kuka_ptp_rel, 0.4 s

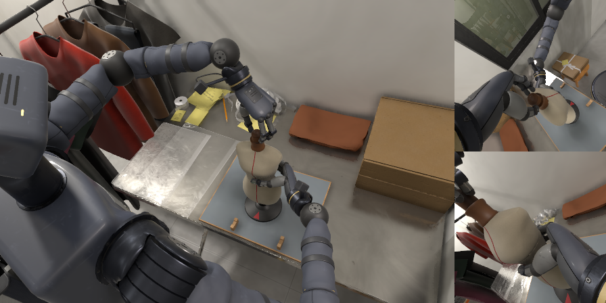R joints 17 44 -39 92 136 -34 -12, 494 -101 231, -19 97 -17, 98 19 1, 70, tips 15 4 124, 21 89 126, 4 88 125, -13 86 121, -28 106 101. L joints 91 12 -83 80 110 -67 -35, 498 -100 395, 0 1 -100, 18 98 1, 32, tips 14 -23 125, 25 -70 125, 6 -69 125, -10 -43 56, -22 -41 51. Torso joints 793. Base. Camera 44 -444 1005, 45 47 -76, 59 -79 -14

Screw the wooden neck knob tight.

R: PTP_REL {A1 0.06, A2 -0.04, A3 -0.05, A4 -0.06, A5 -0.04, A6 0.01, A7 0.04}
R: GRIP(54.8)
L: PTP_REL {A1 10.62, A2 3.15, A3 -12.43, A4 14.87, A5 -21.55, A6 12.69, A7 54.97}
L: GRIP(35.0)
L: SET_ring({ring_x 0.1, ring_y 2.4, ring_z 7.8})
L: SET_little({little_x 0.9, little_y 1.0, little_z 3.9})
